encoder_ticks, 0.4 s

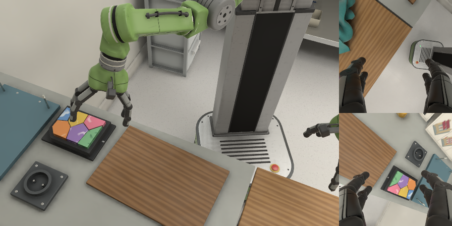R joints 52 -26 82 60 36 -111 68, 378 -571 165, 25 -31 -92, 8 -94 33, 115, tips 19 -65 147, 18 65 147, -18 65 147, -18 -65 146. L joints -22 15 26 79 122 156 145, 513 -16 127, 1 -16 -99, -99 -10 1, 126, tips 18 74 147, 18 -74 147, -18 -74 147, -18 74 147. Torso joints 795. Base. Camera 919 -422 852, -62 3 -79, 6 100 0
2635,1747,2975,2725,2461,781,2819,115,19,-65,147,18,65,147,-18,65,147,-18,-65,146,1799,2216,2344,2949,3439,3824,3698,126,18,74,147,18,-74,147,-18,-74,147,-18,74,147,795,0,0,2048

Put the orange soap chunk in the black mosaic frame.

done
